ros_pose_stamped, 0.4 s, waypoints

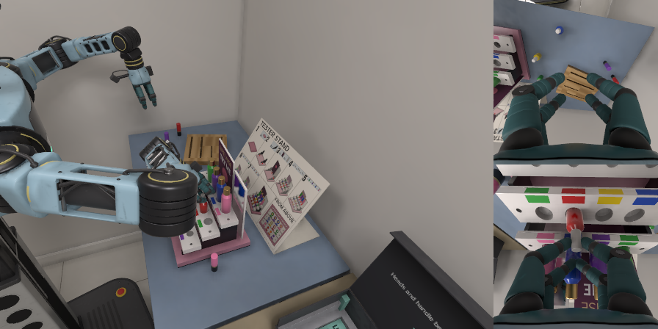R 468 -192 163, 56 -17 -81, 23 97 -4, 9, tips 18 -12 131, 19 14 131, -19 5 130, -19 -6 130. L 453 219 311, 15 -2 -99, 10 100 0, 30, tips 18 23 131, 19 -23 131, -19 -23 131, -19 23 131. Base. Camera 168 -742 767, 50 61 -61, 80 -59 7
right_pose: {position: {x: 0.4678, y: -0.1924, z: 0.1631}, orientation: {x: 0.107, y: 0.946, z: -0.055, w: 0.302}}
right_gripper: {position: 0.0088}
right_thumb: {thumb_x: 0.0182, thumb_y: -0.0115, thumb_z: 0.1306}
right_index: {index_x: 0.0186, index_y: 0.0135, index_z: 0.1308}
right_middle: {middle_x: -0.0186, middle_y: 0.0053, middle_z: 0.1301}
right_ring: {ring_x: -0.0186, ring_y: -0.0055, ring_z: 0.1302}
left_pose: {position: {x: 0.4529, y: 0.2190, z: 0.3111}, orientation: {x: 0.049, y: 0.996, z: -0.006, w: 0.076}}
left_gripper: {position: 0.0298}
left_thumb: {thumb_x: 0.0183, thumb_y: 0.0229, thumb_z: 0.1311}
left_index: {index_x: 0.0186, index_y: -0.0231, index_z: 0.1307}
left_middle: {middle_x: -0.0186, middle_y: -0.0232, middle_z: 0.1310}
left_ring: {ring_x: -0.0186, ring_y: 0.0232, ring_z: 0.1310}
base: {forward: 0.0000, left: 0.0000, turn_left: 0.000}

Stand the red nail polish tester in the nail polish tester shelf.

right_pose: {position: {x: 0.4661, y: -0.1988, z: 0.1547}, orientation: {x: 0.117, y: 0.946, z: -0.024, w: 0.302}}
right_gripper: {position: 0.0000}
right_thumb: {thumb_x: 0.0183, thumb_y: -0.0006, thumb_z: 0.1261}
right_index: {index_x: 0.0186, index_y: -0.0037, index_z: 0.1233}
right_middle: {middle_x: -0.0186, middle_y: -0.0096, middle_z: 0.1220}
right_ring: {ring_x: -0.0186, ring_y: 0.0096, ring_z: 0.1219}
left_pose: {position: {x: 0.4532, y: 0.2192, z: 0.3110}, orientation: {x: 0.048, y: 0.996, z: -0.006, w: 0.075}}
left_gripper: {position: 0.0303}
left_index: {index_x: 0.0186, index_y: -0.0234, index_z: 0.1307}
left_middle: {middle_x: -0.0186, middle_y: -0.0235, middle_z: 0.1310}
left_ring: {ring_x: -0.0186, ring_y: 0.0247, ring_z: 0.1313}
base: {forward: 0.0002, left: -0.0002, turn_left: 0.000}
